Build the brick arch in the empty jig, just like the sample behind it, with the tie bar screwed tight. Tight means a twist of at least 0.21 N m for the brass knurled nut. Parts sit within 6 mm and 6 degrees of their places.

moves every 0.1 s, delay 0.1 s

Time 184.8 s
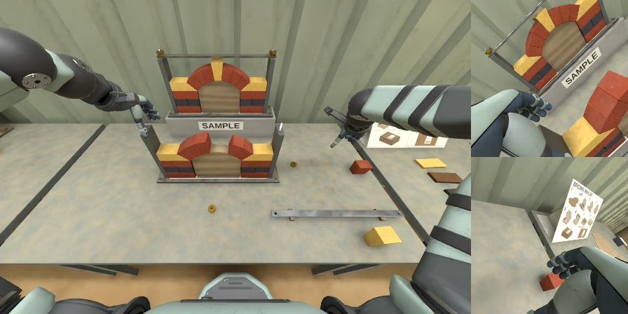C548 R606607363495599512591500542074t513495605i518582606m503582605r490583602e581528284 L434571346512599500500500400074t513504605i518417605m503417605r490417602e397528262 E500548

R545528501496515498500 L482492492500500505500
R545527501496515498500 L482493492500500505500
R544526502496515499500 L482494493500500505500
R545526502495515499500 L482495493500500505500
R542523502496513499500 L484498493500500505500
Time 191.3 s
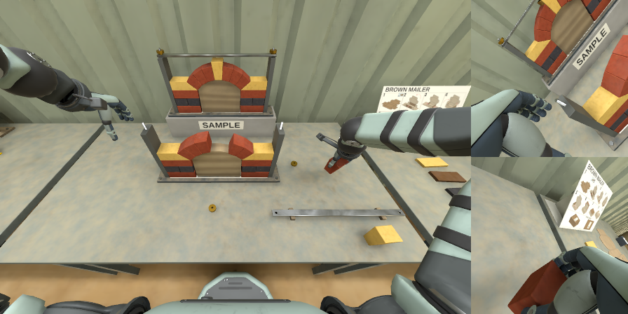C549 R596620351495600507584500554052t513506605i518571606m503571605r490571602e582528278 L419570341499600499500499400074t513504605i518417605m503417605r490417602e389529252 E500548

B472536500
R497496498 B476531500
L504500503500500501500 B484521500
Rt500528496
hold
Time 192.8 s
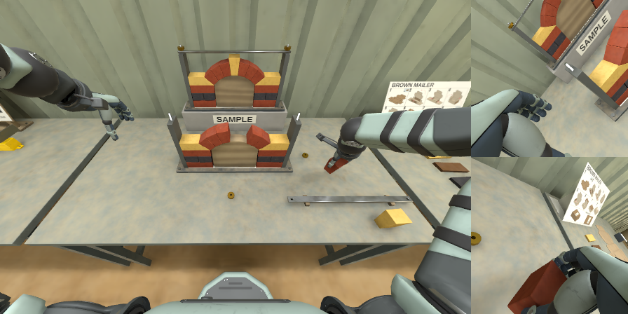C548 R596618351496600507584499555052t513506605i518570605m503571605r490570602e585528281 L420570341499600500500500400074t513504605i518417605m503417605r490417602e393528256 E500548

R475487495501493501500
R468484495501491501500
R462480495502489501500
R458478495502487501500
R455476495501487502500
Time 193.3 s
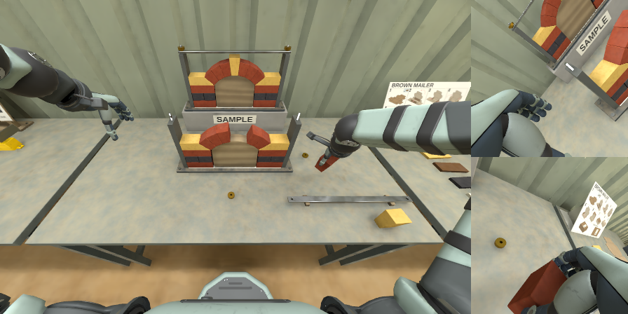C548 R580611350493599509574499567052t513506605i518570605m503571605r490570602e581521276 L420570342499600500500500400074t513504605i518417605m503417605r490417602e394529256 E500548

R455477496501487502500
R455476497501487502500
R457477499501487502500
R456476502501487502500
R457475505501487502500
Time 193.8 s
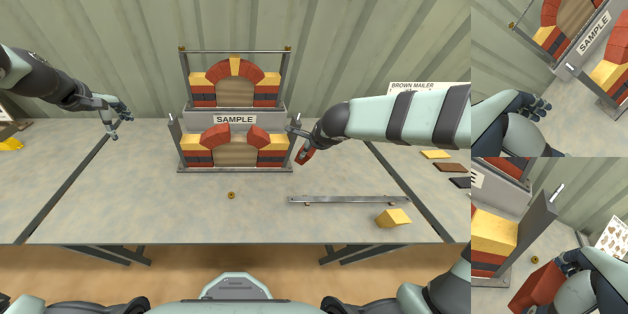C548 R555598349488599509555499584052t513506605i518570605m503571605r490570602e574514271 L420570342499600500500500400074t513504605i518417605m503417605r490417602e394529256 E500548

R458475509501487502500
R459475513501487502500e488500506
R461477518501487502500
R463478522501487503500
R464479526501487503500
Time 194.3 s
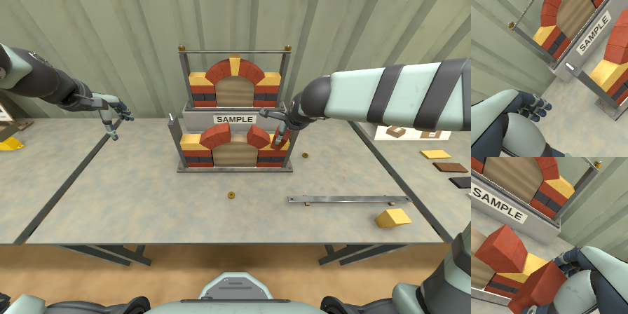C548 R532586356483598506532500595052t513506605i518570605m503571605r490570602e566514274 L420570342499600500500500400074t513504605i518417605m503417605r490417602e394529256 E500548

R464482528501487502500
R464492528501487502500
R465503528500487502500
R474517521500488502500
R483525513501490502500
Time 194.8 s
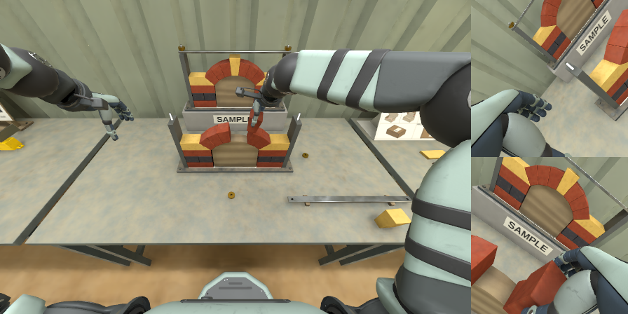C548 R510584372478597500505501600052t513506605i518570605m503571605r490570602e556522286 L420570342499600500500500400074t513504605i518417605m503417605r490417602e394528256 E500548

R492524505501494502500
R498517500501497501500
R500508498
hold
R500499499500500501500
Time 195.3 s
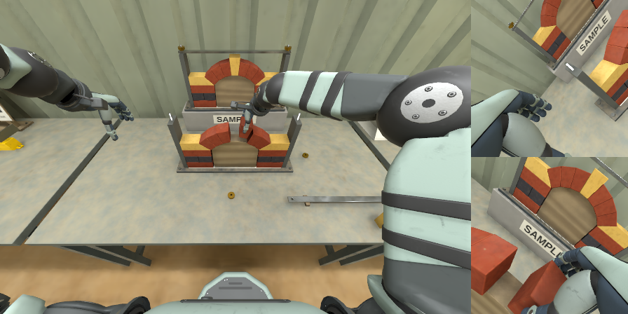C548 R507592374476597500499500600052t513506605i518570605m503571605r490570602e555526290 L420570341499600500500500400074t513504605i518417605m503417605r490417602e394529256 E500548

R501499499
R502500499
R502504498500498500500
R502509498500497499500
R502510499499498499500
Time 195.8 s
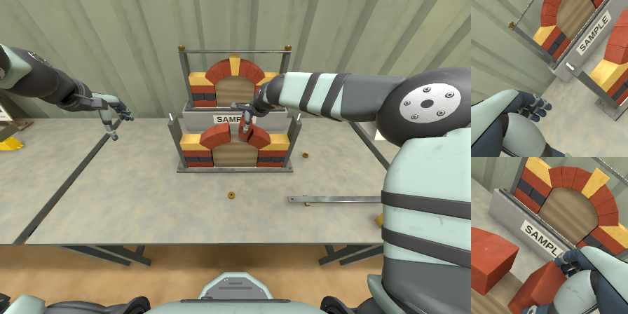C548 R507595374476597499496500600052t513506605i518570605m503571605r490570602e556527291 L420570341499600500500500400074t513504605i518417605m503417605r490417602e394529256 E500548

R501510499499498500500t501523497i499489499m500493499r500497500
R502507499t500508500i500496500m500498500r500499500
R503504498t500499500i500501500m500501500r500501500
hold
R502500498i500501500m500501500r500501500
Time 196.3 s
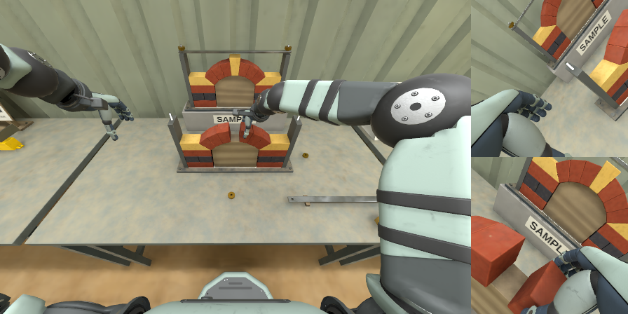C548 R507598374476597498494501600055t513504605i518572605m503572605r490571602e557528292 L420570341499600500500500400074t513504605i518417605m503417605r490417602e394529256 E500548

Rt500499500i500501500m500501500r500501500
Rt500497500i500503500m500503500r500503500
Rt499494500i500507500m500507500r500507500
Rt499492500i500509500m500510500r500510500
Rt500495500
R502500499t500498500i500504500r500505500
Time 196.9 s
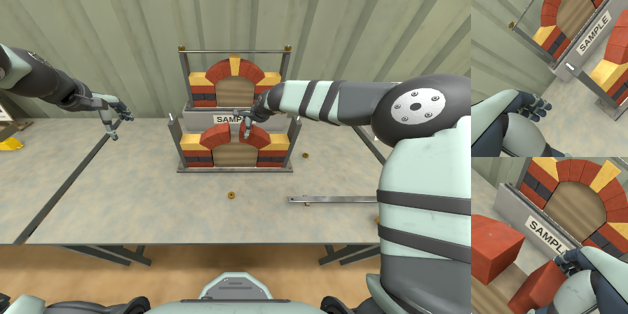C548 R507599374476597498494501600071t512496605i518580606m503580606r489580602e557529292 L420570342499600500500500400074t513504605i518417605m503417605r490417602e394529256 E500548

hold
hold
hold
R503489498
R505478498
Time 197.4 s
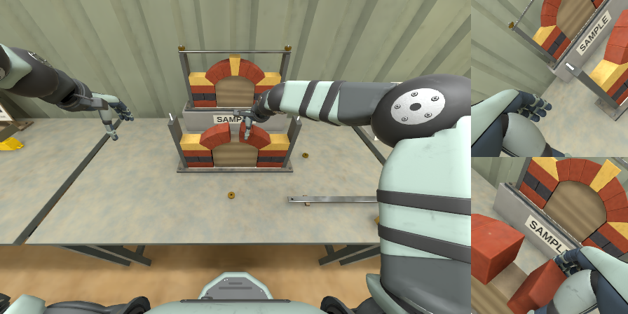C548 R508597374476597498494501600074t513496605i518583606m503583605r489583602e557528292 L420570341499600500500500400074t513504605i518417605m503417605r490417602e394529256 E500548

R509470494500501500500
R515470488500504500500
R525483478500508499500
R534500469500513498500
R538511466500515497500
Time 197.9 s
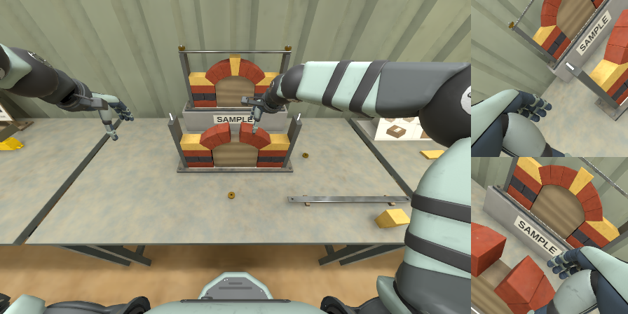C548 R521588364478598502510500600074t513496605i518583606m503583605r489583602e564519282 L420570342499600500500500400074t513504605i518417605m503417605r490417602e394529256 E500548

R539515467500515497500
R539516469500515497500
R540516471499515498500
R542516474499515498500
R543515476499515497500e517500491
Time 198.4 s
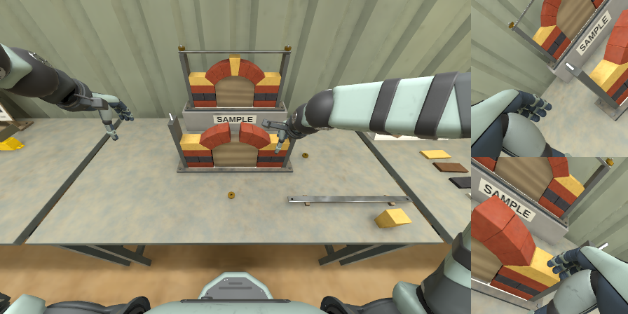C548 R541596350484598506535500594074t513496605i518583606m503583605r489583602e573515272 L420570342499600500500500400074t513504605i518417605m503417605r490417602e394529256 E500548

R545513477499515497500e517501491
R546512478498515498500
R546511479498515498500
R546511480499515498500
R546509480499515498500
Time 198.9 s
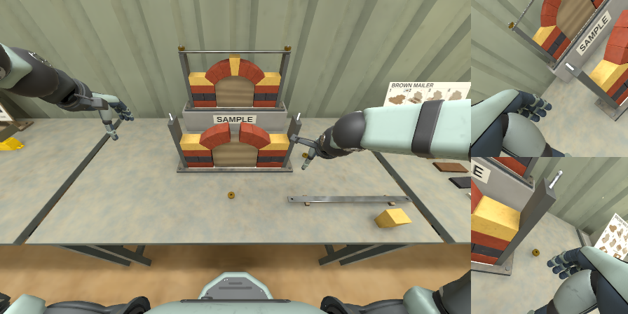C548 R569604338490599508563500578074t513496605i518583606m503583605r489583602e583515266 L420570342499600500500500400074t513504605i518417605m503417605r490417602e394529256 E500548

R547509480498515498500
R547509480498515498500
R546508480498515498500
R546508479498515498500
R546508478498515498500
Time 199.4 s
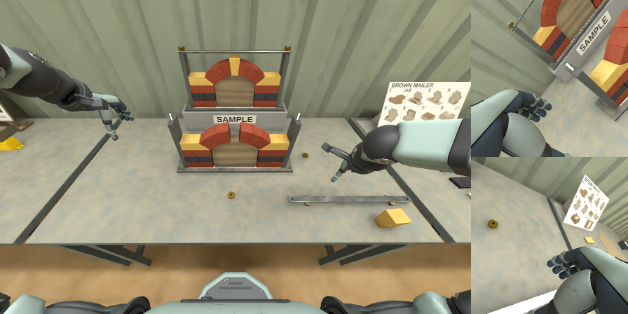C548 R593608328495600507581500558074t513496605i518583606m503583605r489583602e591518261 L420570342499600500500500400074t513504605i518417605m503417605r490417602e394529256 E500548

R545508477498515498500e517508492
R545508477498515498500
R545508477498515499500
R544509476498515499500
R544511476498515499500
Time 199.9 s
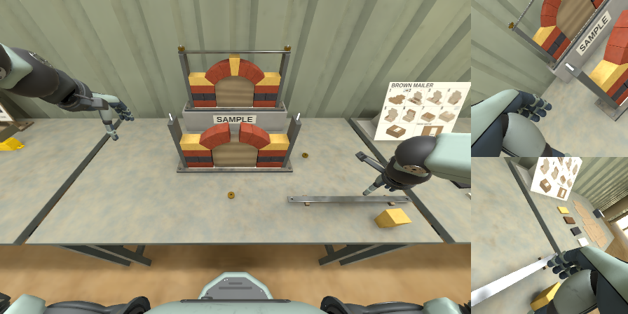C548 R618613316499600504595500533074t513496605i518583606m503583605r489583602e600522255 L420570342499600500500500400074t513504605i518417605m503417605r490417602e394529256 E500548

R543513477497515499500
R537514479497513499500
R530516482498511499500e512513503
R520516488499507499500e511513504
R510514493500504499500
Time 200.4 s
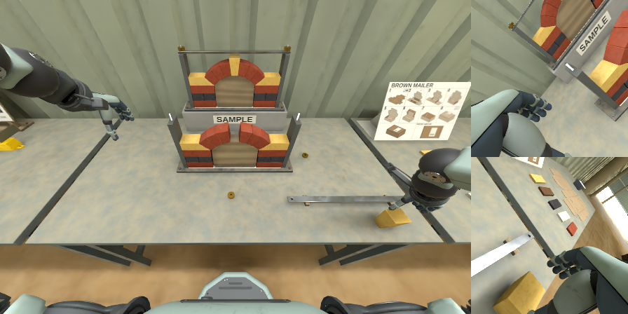C548 R637622306500600501599500511074t513496605i518583606m503583605r489583602e606529255 L420570342499600500500500400074t513504605i518417605m503417605r490417602e393529256 E500548

R503507497
R500502498
hold
R499499499
hold
hold
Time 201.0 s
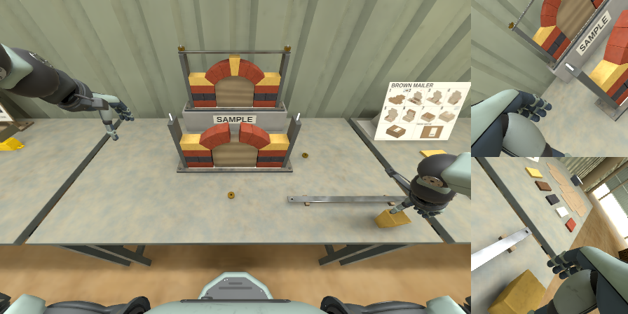C548 R638624306501600501600499509074t513496605i518583606m503583605r489583602e607530256 L420570342499600500500500400074t513504605i518417605m503417605r490417602e393529256 E500548

R499499499
R498499500
hold
hold
hold
R500504498t500503500i500497500m500497500r500497500
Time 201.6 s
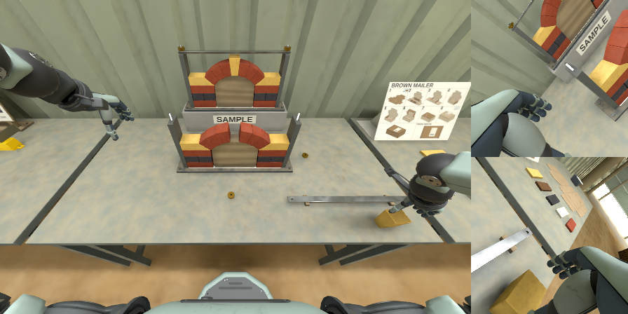C548 R637624306501600501600499509074t513496605i518583606m503583605r489583602e607530256 L420570342499600500500500400074t513504605i518417605m503417605r490417602e394529256 E500548

R500511498t500504501i500498500m500499500
R501520498t500515501i500493501m500496500
R501525499t500501500i500499500m500498500
R500522499500500500500t500506500i500496500m500498500
R500516499t500493499i500502499
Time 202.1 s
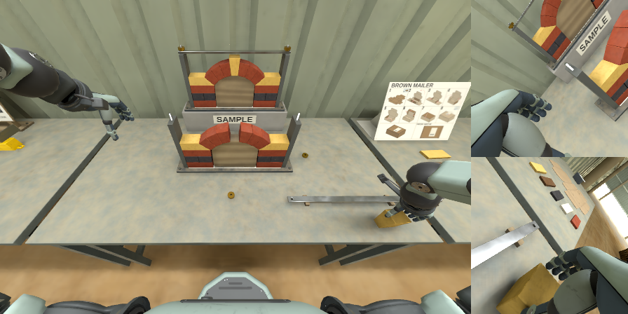C548 R638634306500600500600500509063t513503605i518578606m503579605r489580602e609536261 L420570342499600500500500400074t513504605i518417605m503417605r490417602e393529256 E500548

R500510499i500499499m500496500r500496500
R499506498i500496500m500493500r500492500
Ri500491500m500490500r500490500
Ri500494500m500495500r500496500
Rt500499500i500495500m500501500r500501500
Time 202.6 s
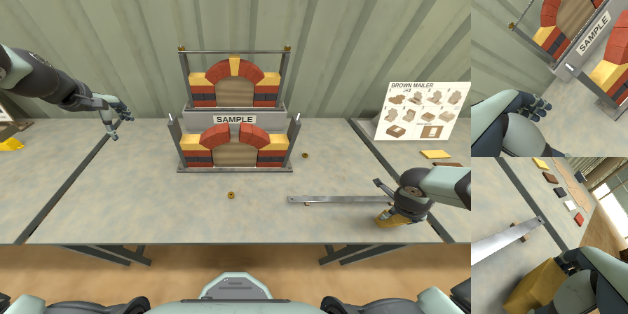C548 R638638306500600501600499509060t512498605i518572605m503571606r490572602e610538262 L420570342499600500500500400074t513504605i518417605m503417605r490417602e393529256 E500548

Rt500506501i500498500m500499500r500499500
Rt501519501i500491500m500495499
Rt502533497i499484498m500490498r500496500
R499498500t502535495i499481497m500490498r500495499
R499492500t502533494i499479496m500488498r500494499
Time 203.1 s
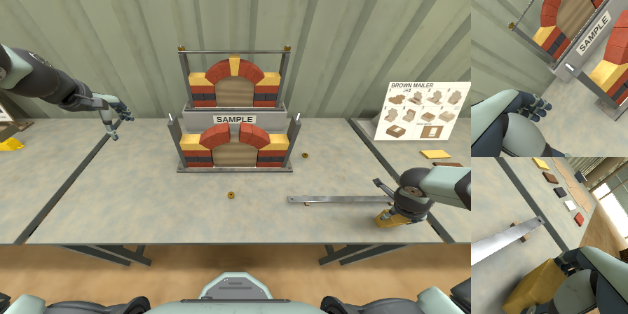C548 R637638306500600500600500509052t513506606i517571605m503571605r489571602e610538263 L420570342499600500500500400074t513504605i518417605m503417605r490417602e393529256 E500548

R496484501500499500500i500478496
R486478506500496500500m501488498
R474475512500493500500t500533494e489486500
R464477516500490500500r501495500
R458478519500487500500
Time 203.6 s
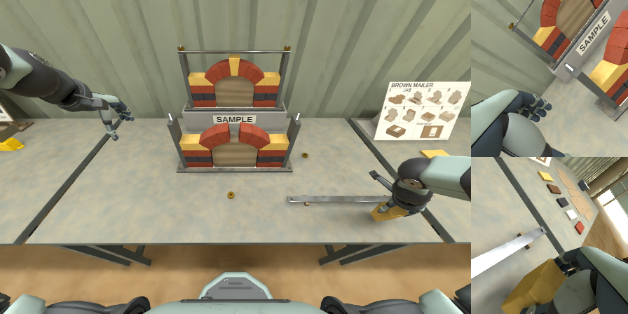C548 R625626312500600500598500522052t513505605i518570605m504570605r490570602e605531262 L420570342499600500500500400074t513504605i518417605m503417605r490417602e393529256 E500548

R456479520500487500500
R456480521500487500500
R456480521500487500500
R456480521500487500500
R457479520500487501500
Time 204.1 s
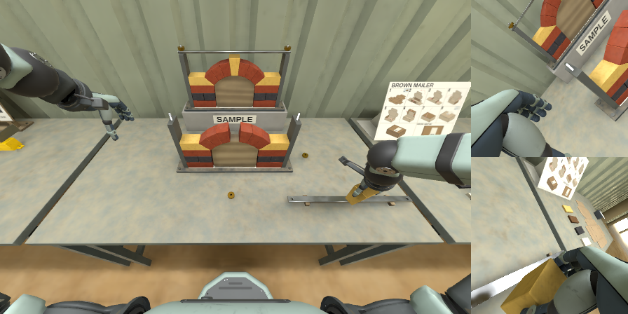C548 R603617322501600500590499543052t513505605i518570605m504570605r490570602e592522267 L420570342499600500500500400074t513504605i518417605m503417605r490417602e394529256 E500548

R457479520500486501500
R458478520500486500500e480491506
R458477521500487500500
R458477521500487500500
R459477520500487501500
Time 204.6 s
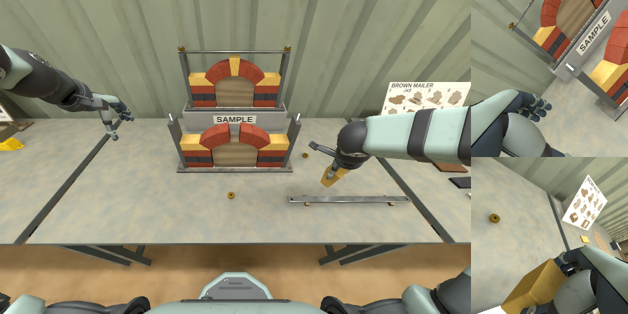C548 R579606334501600500576499565052t513505605i518570605m504570605r490570602e580516270 L420570342499600500500500400074t513504605i518417605m503417605r490417602e394529256 E500548

R458476520501487501500
R459476520501487500500
R459476520500487500500
R458477520500487500500
R458477520500487500500
